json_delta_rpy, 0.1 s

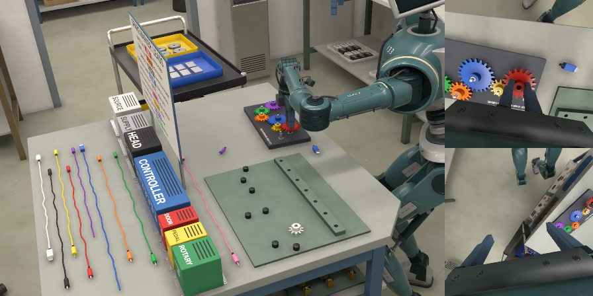R 355 -218 351, 0 0 -100, 0 100 0, 110. L 424 188 62, 0 0 -100, -57 82 0, 21. Base. Camera -63 1774 986, 37 -77 -52, -92 -38 -8

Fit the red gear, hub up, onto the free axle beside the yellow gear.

{"left": {"position": {"x": 0.1, "y": 0.0, "z": -3.3}, "grip": 0.00}}
